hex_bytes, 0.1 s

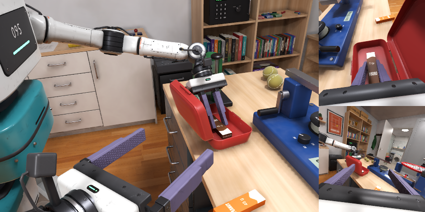R -4 262 333, 62 7 78, 78 -7 -62, 128. L 162 473 709, 20 77 -60, -95 0 -32, 34. Camera 500, -4 48 88, 100 8 0

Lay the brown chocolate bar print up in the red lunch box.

80080080080080080000080080080080080080098A
